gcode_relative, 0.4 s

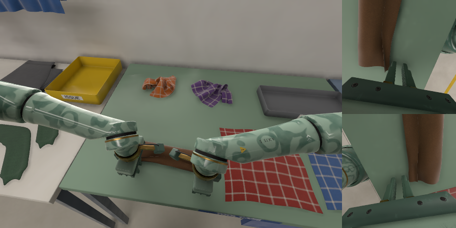R 329 -52 880, 8 0 -100, 100 -6 8, 16. L 348 157 880, 8 0 -100, -100 5 -8, 16. Base. Head 8 48. Camera 132 11 1409, 66 9 -74, 14 -99 0

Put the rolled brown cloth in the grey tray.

T1 G91 G1 X-8.1 Y0.7 Z-1.1 A-0.1 B1.1 C0.0 S16.2
T2 G91 G1 X-7.6 Y1.0 Z-0.3 A0.3 B1.7 C0.0 S16.2
